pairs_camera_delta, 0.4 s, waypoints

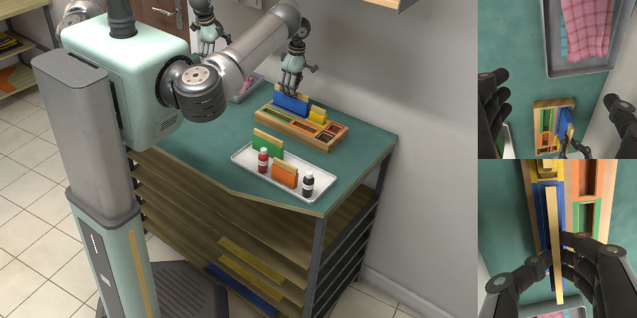R 192 -249 1696, -5 81 58, -63 42 -65, 3, tips 0 -12 144, 23 9 146, 0 8 146, -23 8 146. L -69 -382 1731, 27 68 69, 61 -67 42, 110, tips 0 65 145, 23 -62 147, 0 -63 146, -23 -63 147. Base. Camera 1016, -1 -77 -64

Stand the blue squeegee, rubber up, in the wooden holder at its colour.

R: position x=+0 y=+8 z=+7 grip=-3 thumb thumb_x=+0 thumb_y=+26 thumb_z=-15 index index_x=+0 index_y=-15 index_z=-8 middle middle_x=+0 middle_y=-16 middle_z=-8 ring ring_x=+0 ring_y=-16 ring_z=-8 | L: position x=+0 y=+0 z=+0 rotation rx=+0.1 ry=+0.0 rz=+0.0 grip=+1 thumb thumb_x=+0 thumb_y=+0 thumb_z=+0 index index_x=+0 index_y=+0 index_z=+0 middle middle_x=+0 middle_y=+0 middle_z=+0 ring ring_x=+0 ring_y=+1 ring_z=+0 | base forward=+0 left=+0 turn_left=+0.0
